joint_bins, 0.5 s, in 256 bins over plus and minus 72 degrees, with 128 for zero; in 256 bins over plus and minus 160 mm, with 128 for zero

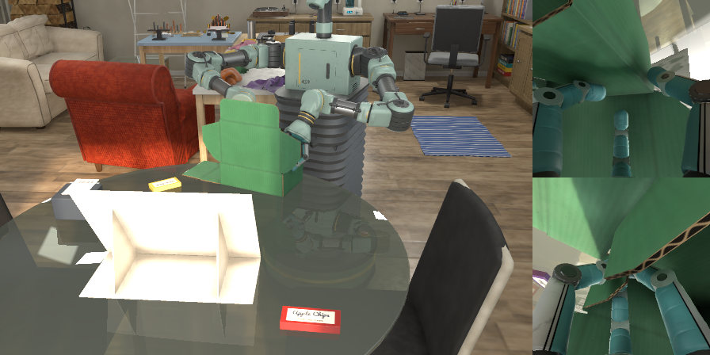R joints 93 31 -110 106 85 -80 18, 560 -134 45, 41 -1 -91, 2 100 0, 0, tips 0 -9 144, 2 4 145, -7 2 145. L joints 71 32 -77 117 68 -94 23, 563 65 99, 62 -23 -75, 4 96 -26, 53, tips 0 40 147, 15 -20 140, -34 -19 147. Torso joints 267. Base. Camera 2006 712 762, -82 -40 -41, -44 90 -2

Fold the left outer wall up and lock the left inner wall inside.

128 128 128 127 128 128 127 58 128 128 128 128 128 128 128 128 128 129 124 122 126 125 118 128 55 128 116 124 107 141 123 142 136 124 128 128 128 128
